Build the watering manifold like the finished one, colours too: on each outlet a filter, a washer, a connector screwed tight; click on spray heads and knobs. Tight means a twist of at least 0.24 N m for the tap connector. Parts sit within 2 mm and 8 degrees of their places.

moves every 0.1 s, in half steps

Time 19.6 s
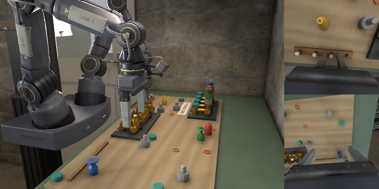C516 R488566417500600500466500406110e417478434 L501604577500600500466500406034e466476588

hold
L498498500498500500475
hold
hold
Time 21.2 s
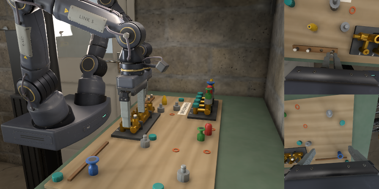C516 R488566416500600500466500406110e417478434 L499590562500600500466500406012e455473590

L488470396500500500500
L488474396
L488476396
L488478398
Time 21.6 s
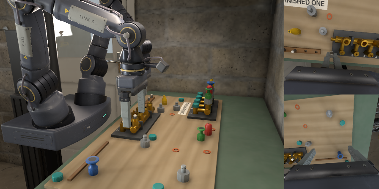C516 R488566416500600500466500406110e417478434 L497584540500600500466500406012e458472584

L488478394
L488480396
L488482396
L488486398
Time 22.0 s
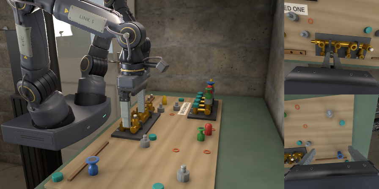C516 R488566416500600500466500406110e417478434 L495580516500600500466500406012e465473573

L490488411
L491492423
L491496435
L492502452
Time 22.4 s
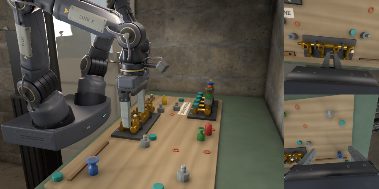C516 R488566416500600500466500406110e417478434 L493579500500600500466500406012e470475561

L496508467
L497512481
L499512494
L500510502
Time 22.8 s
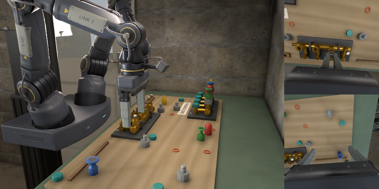C516 R488566416500600500466500406110e417478434 L492582496500600500466500406012e471476556

L500506502
L500502502
hold
hold
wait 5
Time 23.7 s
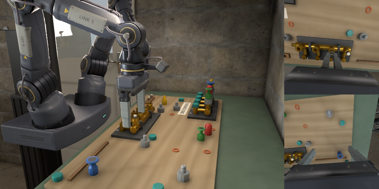C516 R488566416500600500466500406110e417478434 L493582496500600500466500406012e472476556

L499508504
L499518504
L498520502
L498512500
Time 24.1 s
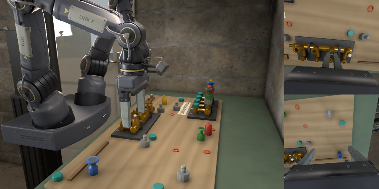C516 R488566416500600500466500406110e417478434 L493586496500600500466500406012e473477554

L498506502
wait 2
L500498502
L500500502
L500508502
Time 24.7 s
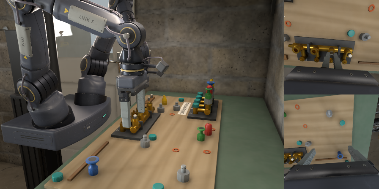C516 R488566416500600500466500406110e417478434 L493586496500600500466500406012e473477554

L498514502
L498514502
L500510502
L500506502
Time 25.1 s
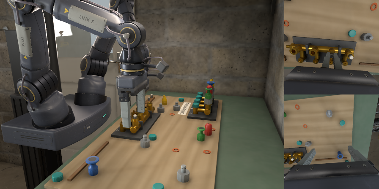C516 R488566416500600500466500406110e417478434 L493589496500600500466500406012e474478552

hold
hold
L498500502500500500513
hold
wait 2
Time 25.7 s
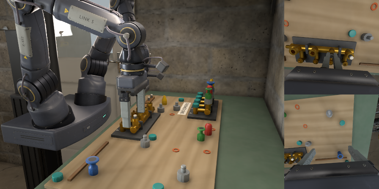C516 R488566416500600500466500406110e417478434 L493590496500600500466500406018e474478552

hold
L500498502
L500496502
L500484502
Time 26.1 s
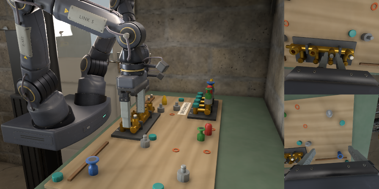C516 R488566416500600500466500406110e417478434 L493589497500600500466500406025e474478552

L499470506500500500510
L502460525
L505456550
L508472579
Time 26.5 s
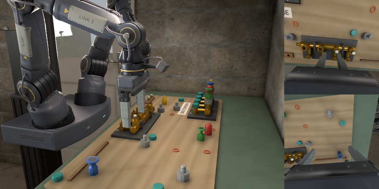C516 R488566416500600500466500406110e417478434 L494581504500600500466500406035e471475560

L511490599
L513500608
L513504608
L513508608
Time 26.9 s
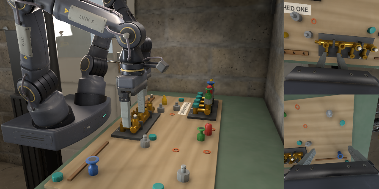C516 R488566416500600500466500406110e417478434 L497581527500600499466499406035e464473576

L514508606
L514508604
L512510604
L512512606
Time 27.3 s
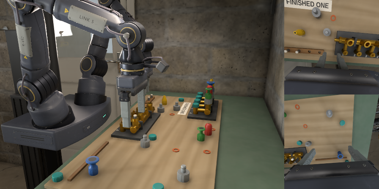C516 R488566416500600500466500406110e417478434 L500584549500600499466499406035e457472586

L512514604
L514514604
L514516604
L513516600
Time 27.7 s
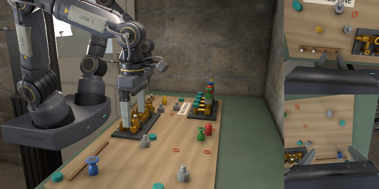C516 R488566416500600500466500406110e417478434 L503587572500600499466499406035e452473591

L510516593
L509516577
L507516562
L506516548
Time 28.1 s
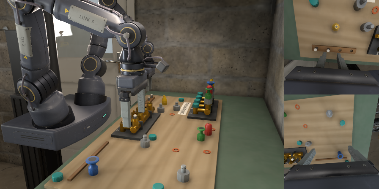C516 R488566417500600500466500406110e417478434 L505591588500600499466499406035e454473592

L503516531
L501514518
L501512508
L500508500
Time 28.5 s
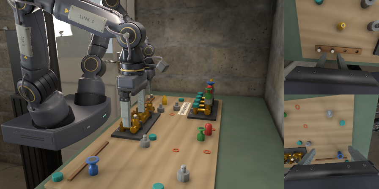C516 R488566417500600500466500406110e417478434 L506594591500600500466500406035e457474592

L498504500
L498500500
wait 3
L498500500
hold
hold
L498498500
hold
hold
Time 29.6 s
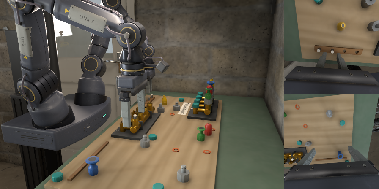C516 R488566417500600500466500406110e417478434 L506595591500600500466500406035e458474592

L496510497
L495524495
L496536497
L496540497
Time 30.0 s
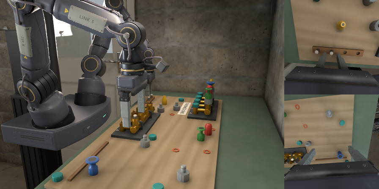C516 R488566416500600500466500406110e417478434 L505599590500600500466500406035e462476591

L496528499
L498512500
hold
L498500500
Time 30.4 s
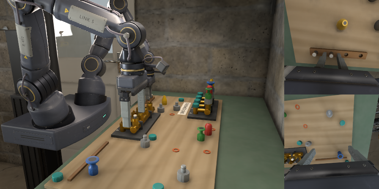C516 R488566417500600500466500406110e417478434 L505604590500600500466500406035e466477591

hold
hold
L498498502500498500474
hold
L500500500500500498500
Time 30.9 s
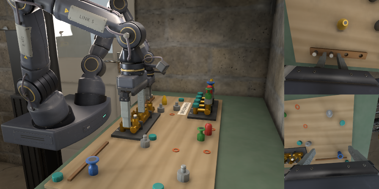C516 R488566417500600500466500406110e417478434 L505604590500600500467500406032e466477591

L500500500
hold
hold
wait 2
L498490500
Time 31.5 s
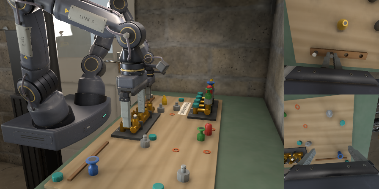C516 R488566417500600500466500406110e417478434 L505604590500600500466500406012e466477591

L498478500
L498462489500500500500
L495448469
L492444442
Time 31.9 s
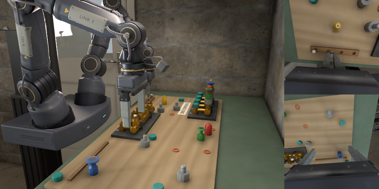C516 R488566417500600500466500406110e417478434 L505595585500600500466500406012e459474591

L490454419
L490466407
L490470399
L490472399
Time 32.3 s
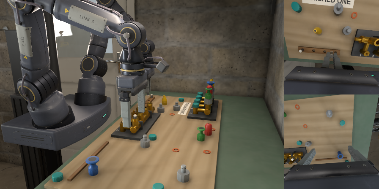C516 R488566416500600500466500406110e417478434 L503587564500600501466501406012e454473590

L488474396
L489478401
L490478399
L490480399
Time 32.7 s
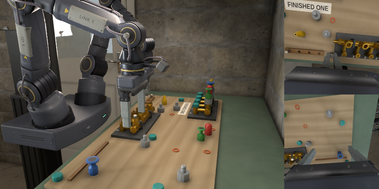C516 R488566416500600500466500406110e417478434 L501582542500600501466501406012e458472585

L490482397
L489484403
L490488411
L491492425
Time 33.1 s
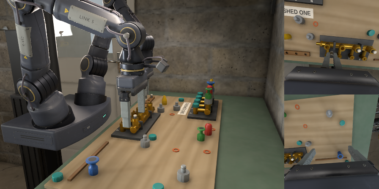C516 R488566416500600500466500406110e417478434 L499579521500600501466501406012e464473575

L492496440
L494500454
L497508469
L497512481
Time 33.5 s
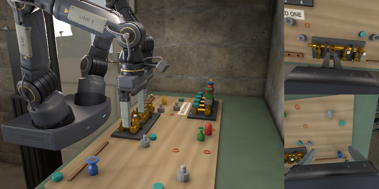C516 R488566416500600500466500406110e417478434 L498580512500600500466500406012e468474567

L499512494
L500510502
L499506504
hold
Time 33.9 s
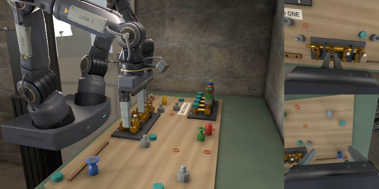C516 R488566416500600500466500406110e417478434 L498582512500600500466500406012e469474566

hold
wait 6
L499510504
L499520504
L498520502
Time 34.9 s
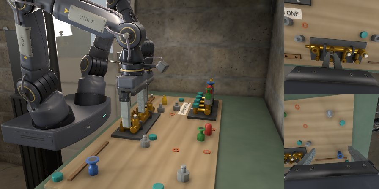C516 R488566416500600500466500406110e417478434 L498584512500600500466500406012e470475565

L498514502
hold
hold
hold
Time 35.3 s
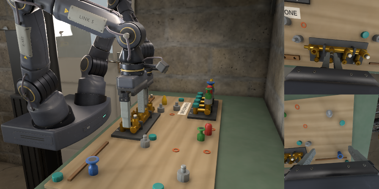C516 R488566416500600500466500406110e417478434 L498586512500600500466500406012e471475564

L498508502
L498516502
L500516502
L500510502
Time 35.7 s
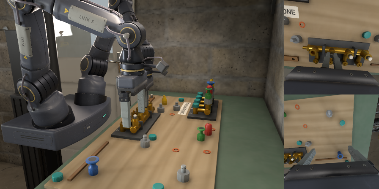C516 R488566416500600500466500406110e417478434 L498589512500600500466500406012e472476563

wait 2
L498500502
hold
L500500502500500500513
hold
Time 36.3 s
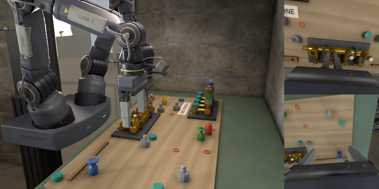C516 R488566416500600500466500406110e417478434 L498590512500600500466500406012e473476562

hold
hold
L498496500
L498482500
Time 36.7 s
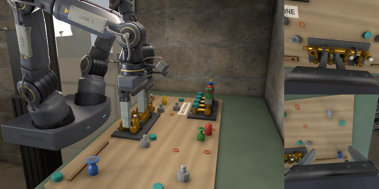C516 R488566416500600500466500406110e417478434 L498589512500600500466500406025e473476562

L499470508500500500510
L502466537
L508470570
L511484597
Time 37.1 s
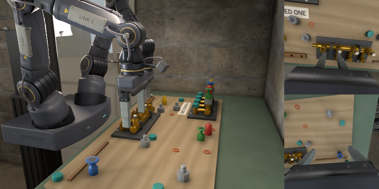C516 R488566416500600500466500406110e417478434 L500582522500600500466500406035e467474571

L511496608
L514502614
L514504612
L512508612
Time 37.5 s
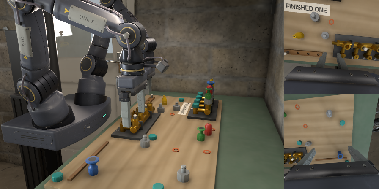C516 R488566416500600500466500406110e417478434 L503583546500600500466500406035e459473584

L511508610
L512510612
L513510608
L513510608
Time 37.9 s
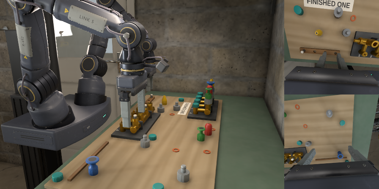C516 R488566416500600500466500406110e417478434 L506586570500600500467499406035e453473590

L513512608
L513516610
L512516602
L511516587
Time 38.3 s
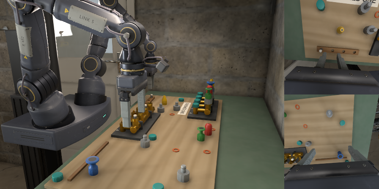C516 R488566417500600500466500406110e417478434 L509589593500600500467500406035e454473592

L508516568
L505516554
L504514537
L500514520
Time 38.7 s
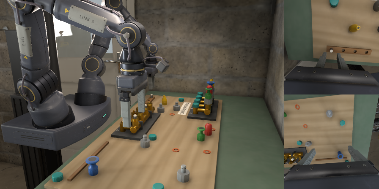C516 R488566417500600500466500406110e417478434 L510593603500600500466500406035e459475593

L499514508
L498510502
L500504500
hold
